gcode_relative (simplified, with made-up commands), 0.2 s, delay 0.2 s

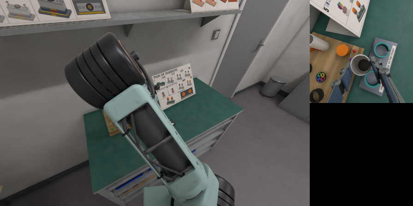R 552 100 164, 37 -20 -91, -53 -85 -2, 46. Base. Camera 2 130 736, 72 -5 -69, -7 -100 0

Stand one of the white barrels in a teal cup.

G91 G1 X0.9 Y-28.6 Z-3.3 A0.0 B-0.2 C-8.2 S40.6
